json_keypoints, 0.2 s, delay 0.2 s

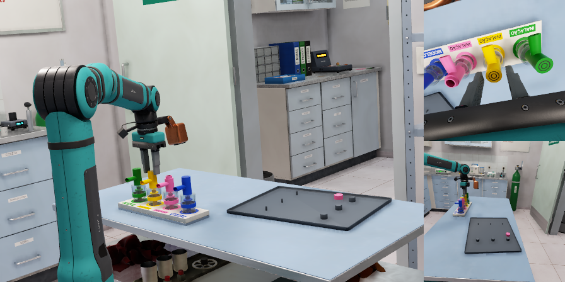R 541 272 134, 1 0 -100, 9 100 0, 39. Camera -708 -1081 530, 74 65 -17, 65 -76 -8
{"arm": {"points": [539.6, 271.2, 253.6, 537.9, 242.3, 133.5, 543.2, 301.1, 133.8]}}

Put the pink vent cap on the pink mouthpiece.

{"arm": {"points": [541.4, 270.0, 266.3, 539.6, 241.1, 146.1, 545.0, 299.8, 146.4]}}
